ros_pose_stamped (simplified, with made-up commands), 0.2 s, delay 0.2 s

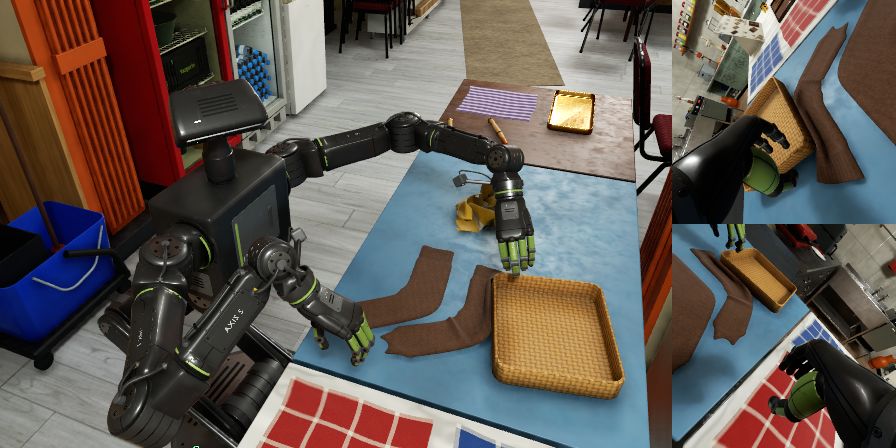R 411 -204 934, -2 0 -100, 95 32 -2, 42, tips 15 19 124, 21 75 125, 4 76 125, -12 75 122, -28 78 109. L 612 235 880, 23 8 -97, -28 96 1, 46, tips 15 -23 123, 21 -71 125, 4 -96 125, -12 -80 122, -28 -81 110. Base. Camera 725 -786 1661, -39 72 -58, 89 46 -3
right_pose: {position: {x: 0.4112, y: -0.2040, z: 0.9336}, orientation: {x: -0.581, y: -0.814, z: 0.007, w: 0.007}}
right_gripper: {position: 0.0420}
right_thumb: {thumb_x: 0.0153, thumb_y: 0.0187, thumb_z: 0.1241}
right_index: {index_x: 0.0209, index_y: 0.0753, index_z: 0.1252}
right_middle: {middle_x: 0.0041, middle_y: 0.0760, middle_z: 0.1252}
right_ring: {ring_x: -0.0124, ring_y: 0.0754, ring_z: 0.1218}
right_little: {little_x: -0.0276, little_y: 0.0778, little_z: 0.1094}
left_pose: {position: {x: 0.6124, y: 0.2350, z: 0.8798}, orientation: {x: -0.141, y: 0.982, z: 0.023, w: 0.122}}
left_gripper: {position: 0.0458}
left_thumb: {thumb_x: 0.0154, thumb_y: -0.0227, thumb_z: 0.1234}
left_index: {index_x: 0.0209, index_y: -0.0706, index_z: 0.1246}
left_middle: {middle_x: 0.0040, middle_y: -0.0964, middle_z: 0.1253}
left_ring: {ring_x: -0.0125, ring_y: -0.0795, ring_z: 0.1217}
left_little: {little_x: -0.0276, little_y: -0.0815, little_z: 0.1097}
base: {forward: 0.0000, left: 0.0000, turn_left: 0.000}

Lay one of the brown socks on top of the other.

right_pose: {position: {x: 0.4465, y: -0.1113, z: 0.9063}, orientation: {x: -0.510, y: -0.860, z: 0.006, w: 0.007}}
right_gripper: {position: 0.0394}
right_thumb: {thumb_x: 0.0151, thumb_y: 0.0194, thumb_z: 0.1241}
right_index: {index_x: 0.0209, index_y: 0.0743, index_z: 0.1252}
right_middle: {middle_x: 0.0041, middle_y: 0.0746, middle_z: 0.1254}
right_ring: {ring_x: -0.0125, ring_y: 0.0745, ring_z: 0.1217}
right_little: {little_x: -0.0276, little_y: 0.0774, little_z: 0.1096}
left_pose: {position: {x: 0.6289, y: 0.2228, z: 0.8651}, orientation: {x: -0.140, y: 0.972, z: 0.033, w: 0.185}}
left_gripper: {position: 0.0391}
left_thumb: {thumb_x: 0.0153, thumb_y: -0.0213, thumb_z: 0.1243}
left_index: {index_x: 0.0209, index_y: -0.0724, index_z: 0.1253}
left_middle: {middle_x: 0.0040, middle_y: -0.0769, middle_z: 0.1253}
left_ring: {ring_x: -0.0125, ring_y: -0.0736, ring_z: 0.1217}
left_little: {little_x: -0.0275, little_y: -0.0750, little_z: 0.1090}
base: {forward: 0.0000, left: 0.0002, turn_left: 0.000}
